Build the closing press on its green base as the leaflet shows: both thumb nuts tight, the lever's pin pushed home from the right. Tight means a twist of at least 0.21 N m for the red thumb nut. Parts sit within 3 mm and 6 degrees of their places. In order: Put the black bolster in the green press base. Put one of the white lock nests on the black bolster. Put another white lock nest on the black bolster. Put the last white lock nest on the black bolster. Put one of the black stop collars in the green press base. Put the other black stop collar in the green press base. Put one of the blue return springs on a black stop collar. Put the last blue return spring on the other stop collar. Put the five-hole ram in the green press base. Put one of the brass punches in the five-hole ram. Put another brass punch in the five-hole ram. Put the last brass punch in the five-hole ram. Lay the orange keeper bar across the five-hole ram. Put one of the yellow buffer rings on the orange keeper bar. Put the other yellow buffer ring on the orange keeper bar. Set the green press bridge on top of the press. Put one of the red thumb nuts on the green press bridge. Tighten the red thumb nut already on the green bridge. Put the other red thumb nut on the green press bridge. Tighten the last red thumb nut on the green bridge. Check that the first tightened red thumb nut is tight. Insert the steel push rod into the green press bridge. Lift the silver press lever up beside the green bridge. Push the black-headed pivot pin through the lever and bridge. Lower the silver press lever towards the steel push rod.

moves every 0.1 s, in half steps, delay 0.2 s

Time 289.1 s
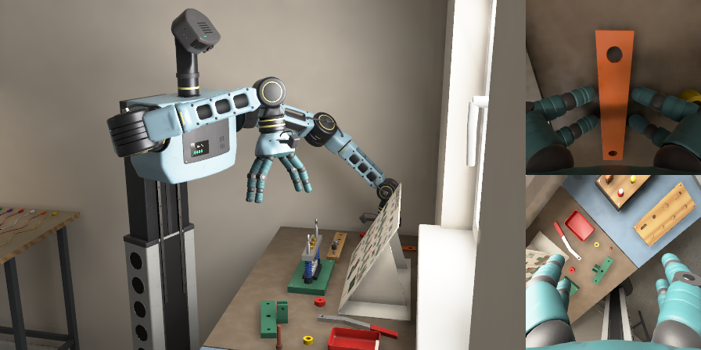C516 R508601571509598485416500446112t519434631i519566631m481566631r481434631e430565565 L603705735500600500518500598036t519526610i519474610m481474610r481526610e546600749

Li500499501m500499501
Lt500496499i500504499m500504499r500496499
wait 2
Lt500494499i500505499m500506499r500495499
Lt500495500i500505500r500495500
L497502499t499500500i500501500m500503500r500497500
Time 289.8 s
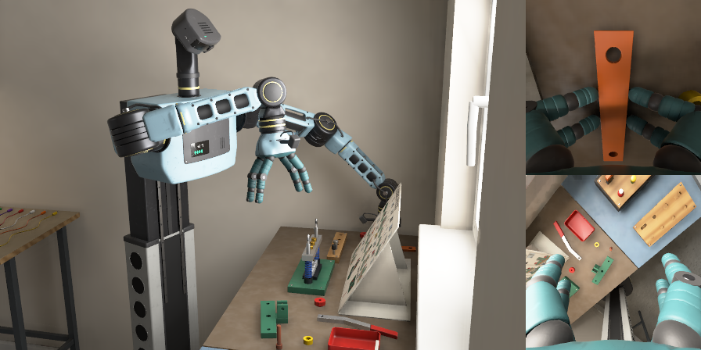C516 R509601571509598485416500446112t519434631i519566631m481566631r481434631e430565565 L603706735500600500518500598029t519522609i519477609m481477609r481523609e546600749

Lt500497498i500506497m500505497r500495497
Lt500493495i500511493m500511493r500489493
Lt500490493i500515490m500515490r500485490
Lr500486491
Lt500492495
hold
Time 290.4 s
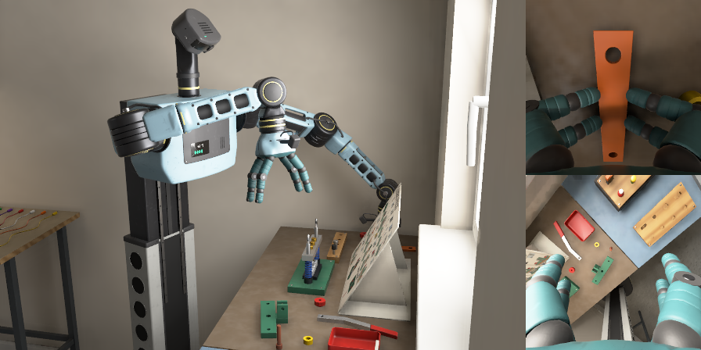C516 R509601571509598485416500446112t519434631i519566631m481566631r481434631e430565565 L603706735500600500518500598023t518519607i519480608m481480608r481520608e546601749

Lm500513492
L497496499
L496484502
L496464505
L487448518t500495497i500508496m500508495r500492495
L476430537i500508495m500509494r500491494
L467430549i500509495
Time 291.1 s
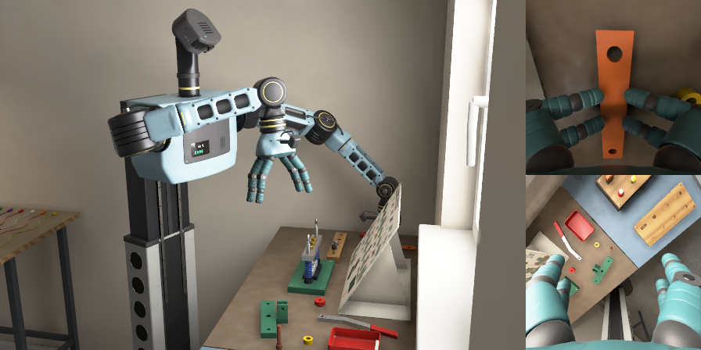C516 R509601571509598485416500446112t519434631i519566631m481566631r481434631e430565565 L603703735500600500518500598018t519518607i519483606m481483607r481518607e546599750

L466442547t500494496i500509494m500510493r500490493
L473458534
L485476519
hold
hold
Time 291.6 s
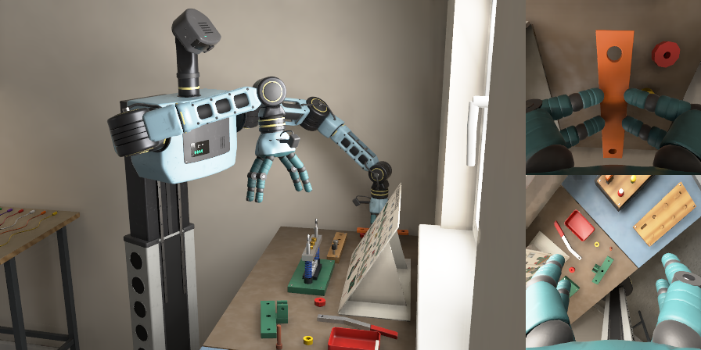C516 R508601572509598485416500446112t519434631i519566631m481566631r481434631e430565565 L598692743500600500518500598019t519518607i519483607m481483607r481518607e541589764

hold
hold
hold
hold
B496498500
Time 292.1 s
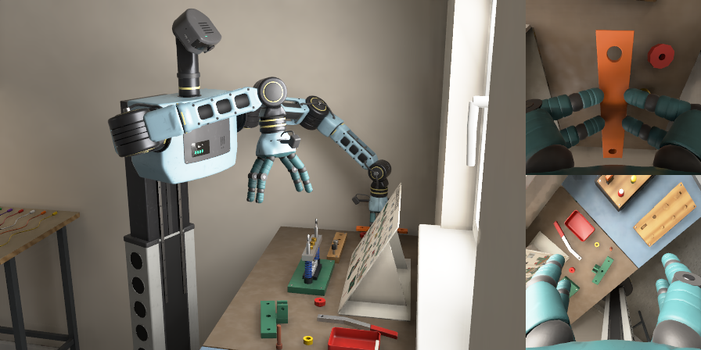C516 R509601572509598485416500446112t519434631i519566631m481566631r481434631e430565565 L597691744500600500518500598019t519518607i519483607m481483607r481518607e540589765

B485493500
B471488500
B462484500
B463484500
Li500510493 B472488500
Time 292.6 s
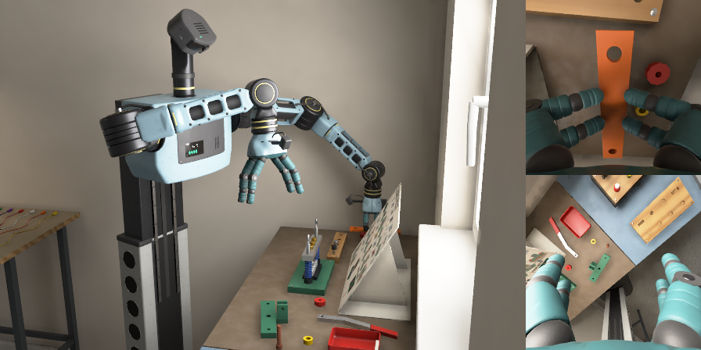C516 R501601573509599485416499446112t519434631i519566631m481566631r481434631e423565567 L589692746499600500518500598019t519518607i519483607m481483607r481518607e533588767

B486494499
B497491500
B501480500
B500470500
B499470500
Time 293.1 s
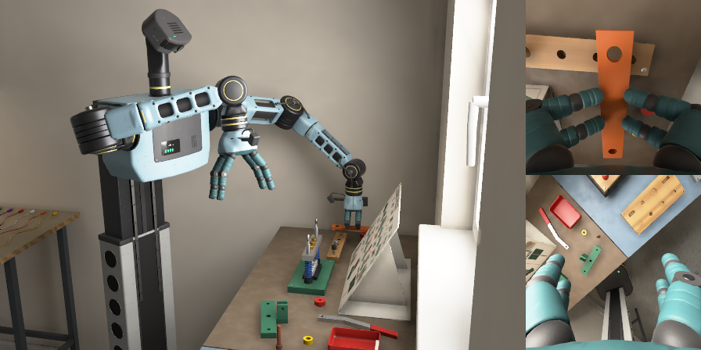C516 R489601574508598485416499446112t519434631i519566631m481566631r481434631e408565567 L577693746499600499518501598019t519518607i519483607m481483607r481518607e519589766

B499482500
hold
hold
hold
hold
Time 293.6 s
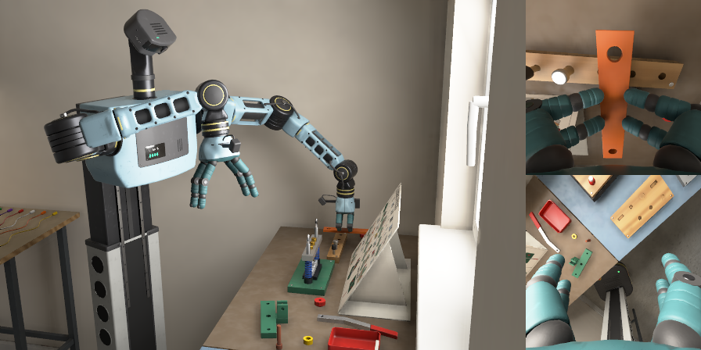C516 R479601565510598486416501446112t519434631i519566631m481566631r481434631e402565560 L568690738501600500519500598019t519518607i519483607m481483607r481518607e513588760

hold
hold
hold
hold
hold
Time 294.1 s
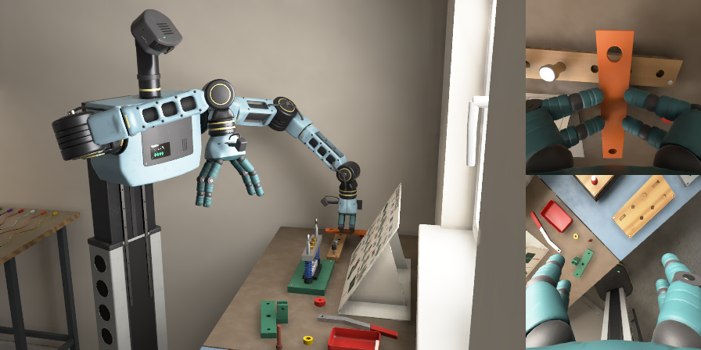C516 R480601566510598485416500446112t519434631i519566631m481566631r481434631e403565560 L570691738500600500518500598019t519518607i519483607m481483607r481518607e513588760

hold
hold
hold
hold
L475486504
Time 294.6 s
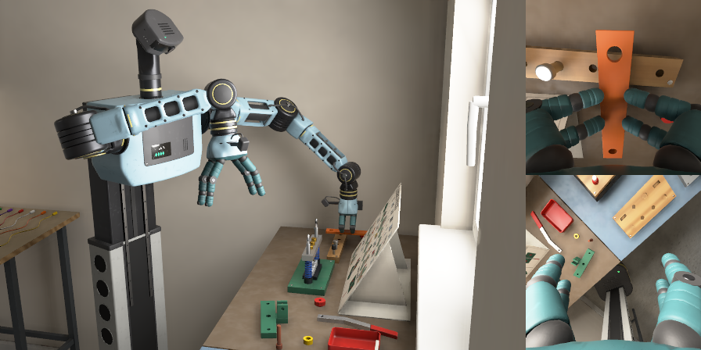C516 R482601567509598485416500446112t519434631i519566631m481566631r481434631e403565560 L570691739500600500518500598019t519518607i519483607m481483607r481518607e513589760

L450472508500504500500
L422446497500514500500
L407426476500530500500
L415410440500550500500
L433404409500568500500
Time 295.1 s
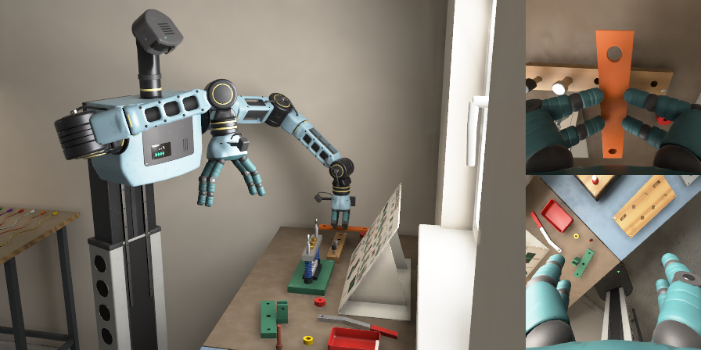C516 R482601567509598485416500446112t519434631i519566631m481566631r481434631e403565560 L562686739500600500523500597019t519518607i519483607m481483607r481518607e509586766

L450404386500582500500
L460406374501588502500
L464408370501592502500
L461414367501596502500
L453430362498602501500
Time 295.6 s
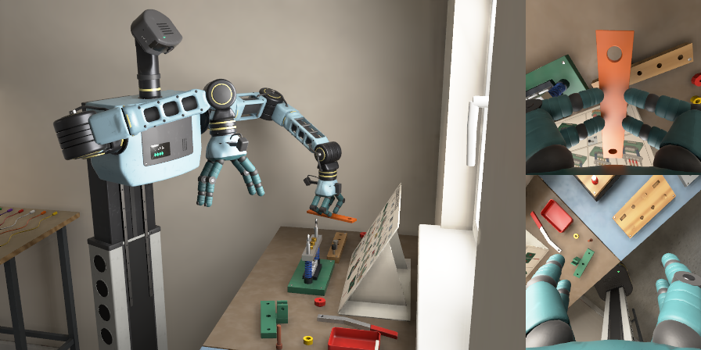C516 R482601567509598485416500446112t519434631i519566631m481566631r481434631e403565560 L551668720500600500566499575019t519518607i519483607m481483607r481518607e503582772

L445450359498608501500
L439478365498610501500e561506426
L438500376500604500500e557504423
L446514404500586500500
L458516432498564501500
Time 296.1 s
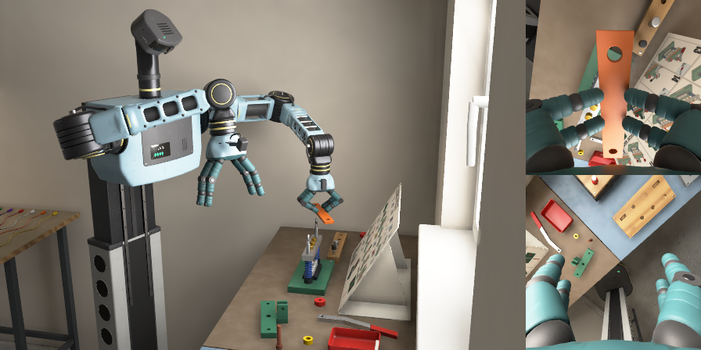C516 R481601567509598485416500446112t519434631i519566631m481566631r481434631e403565560 L540657690500600500600500504019t519518607i519483607m481483607r481518607e515583760

L473510460498538501500
hold
hold
hold
hold
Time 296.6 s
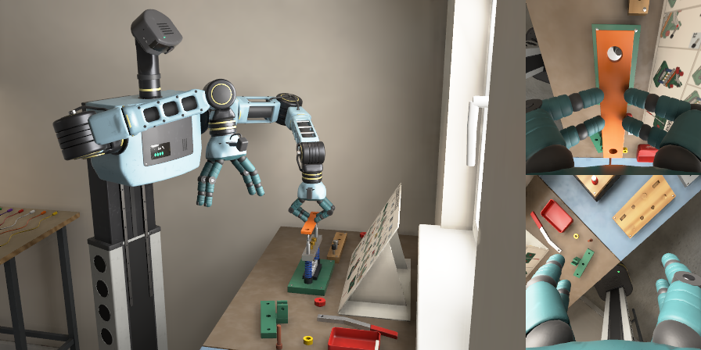C516 R481601567509598485416500446112t519434631i519566631m481566631r481434631e403565560 L535660681500600500597500476019t519518607i519483607m481483607r481518607e519583753

hold
hold
L498500501
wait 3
L501500502
L504500503499500498500
L505500502
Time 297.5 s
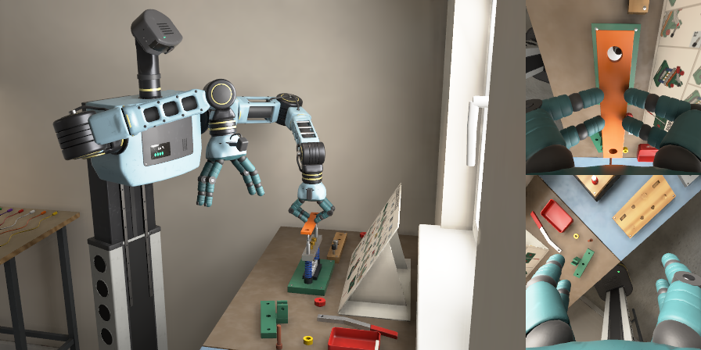C516 R481601567509598485416500446112t519434631i519566631m481566631r481434631e403565560 L535660681500600500597500476019t519518607i519483607m481483607r481518607e519583753

L504500503
L501504502
L498510501
L498520501
L498530501
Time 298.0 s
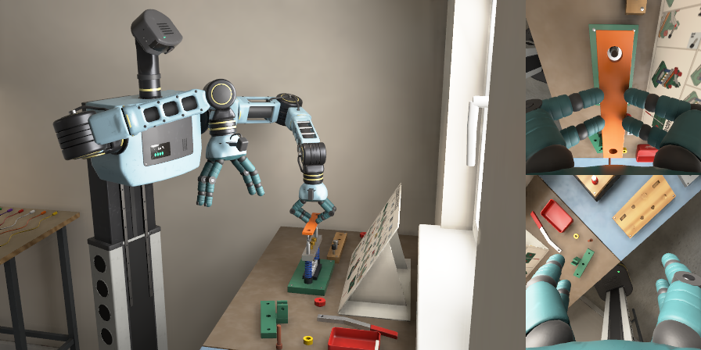C516 R481601567509598485416500446112t519434631i519566631m481566631r481434631e403565560 L536661681500600499597499476019t519518607i519483607m481483607r481518607e519584753

L498536501
L497534499
L496524500
hold
hold
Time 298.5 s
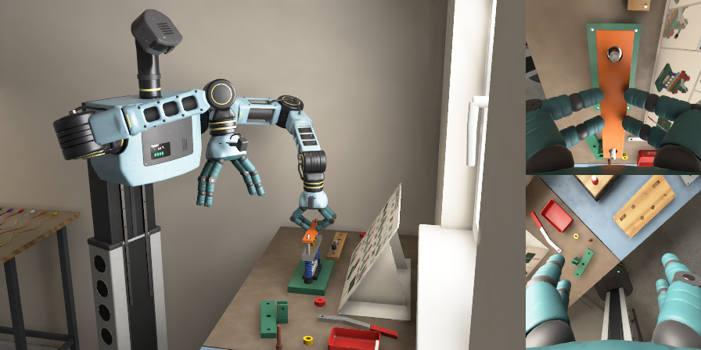C516 R481601567509598485416500446112t519434631i519566631m481566631r481434631e403565560 L536668681500600500597500476019t519518607i519483607m481483607r481518607e519586751

hold
L498498501t500494497i500511492m500511492r500490494
hold
hold
L499498498
L499502498
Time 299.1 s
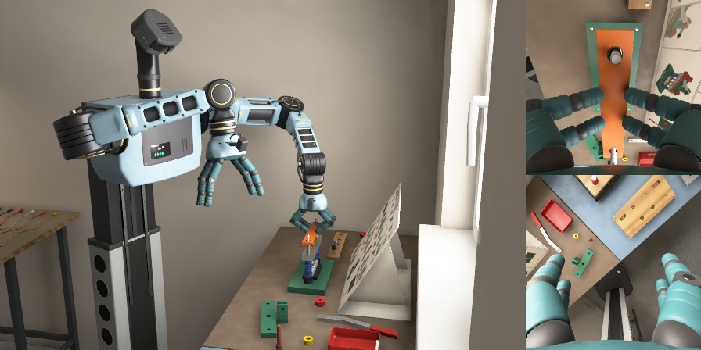C516 R481601567509598485416500446112t519434631i519566631m481566631r481434631e403565560 L536668681500600499597499476019t519518607i519483607m481483607r481518607e519586751

L499506498
L498508501
L498508501
L498498501i500509494m500510494r500488492
hold
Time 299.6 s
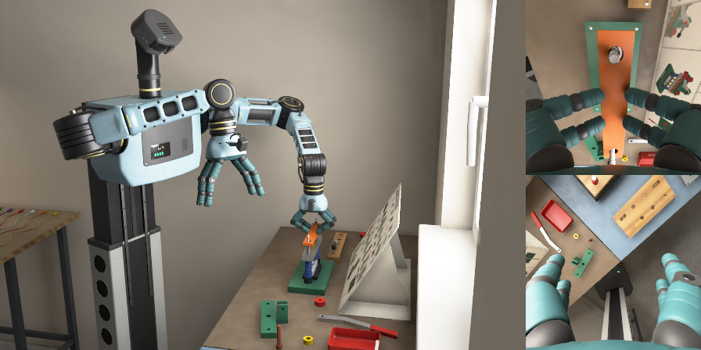C516 R481601567509598485416500446112t519434631i519566631m481566631r481434631e403565560 L536669681500600499597499476019t519519608i519484606m481484606r481518608e519586751

hold
hold
hold
hold
hold
